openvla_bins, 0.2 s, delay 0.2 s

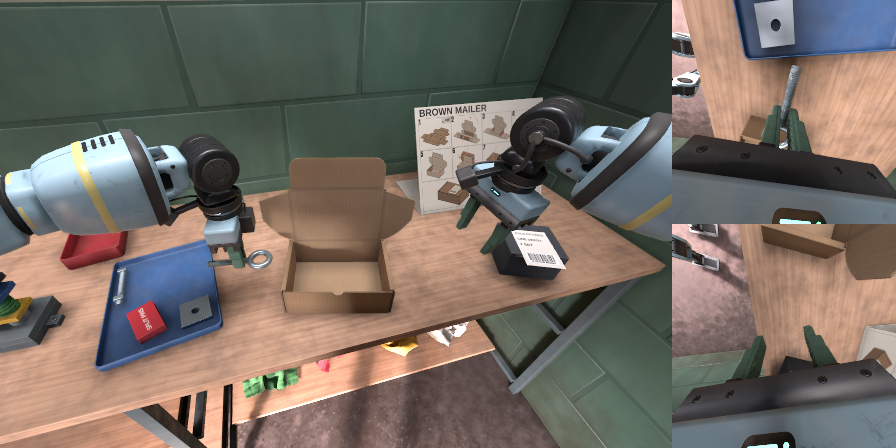R 256 20 522, -11 70 71, -41 -68 61, 54. L -190 67 560, -1 76 65, -13 -65 75, 11. Base. Head 0 40. Camera 526, 0 -77 -64

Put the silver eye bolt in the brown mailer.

128 128 128 128 128 128 125 165 129 126 128 135 132 0 128 128 128 128 128
